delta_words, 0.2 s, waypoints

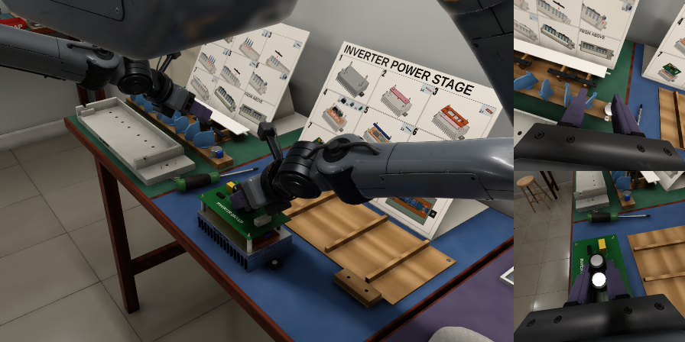R -27 507 758, -46 64 61, 80 0 60, 24. L -141 473 1076, 53 64 55, 72 0 -70, 42. Base. Camera 601, 0 51 86, 100 1 0

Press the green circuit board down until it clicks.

R down 11 near 1 tipaway 0 close 24 L left 1 away 1 tipaway 0 B500500500
